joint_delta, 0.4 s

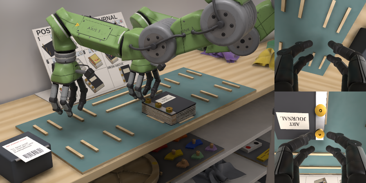R joints -33 8 24 72 134 128 75, 462 47 73, 2 0 -100, -5 100 0, 27, tips 18 -21 147, 18 22 147, -18 21 147, -18 -21 146. L joints 18 -16 71 43 42 -121 -48, 482 330 109, 0 0 -100, -32 95 0, 32, tips 18 24 147, 18 -24 146, -18 -24 147, -18 24 146. Torso joints 776. Base. Camera -495 939 626, 69 -62 -38, -67 -74 -2

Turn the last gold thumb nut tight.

R488452511547537425345501t500500500i500500500m500500500r500500500 L500501499499500500500500t500499500i500499501m500500500r500499500 B500500500
